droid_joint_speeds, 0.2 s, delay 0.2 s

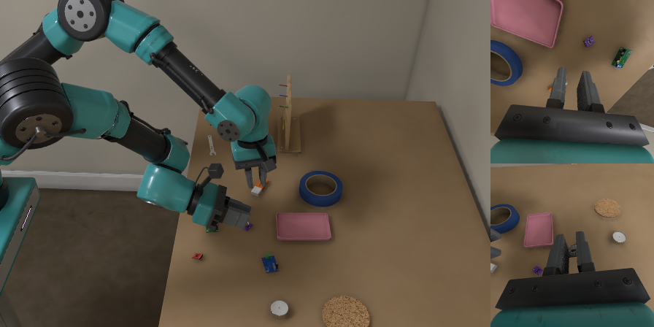R joints -27 52 102 49 -56 129, 704 -10 136, 94 -12 -33, -6 -98 17, 15. L joints -13 49 82 -17 47 123, 734 124 122, 9 -15 -98, -98 -17 -7, 20. Camera 707 -823 984, 0 76 -65, 100 0 0

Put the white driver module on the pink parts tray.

[0.09, 0.37, -0.83, 0.42, 0.52, -0.40, 0.99, 0.24, -0.32, 0.22, 0.02, -0.14, -0.22, 0.79]
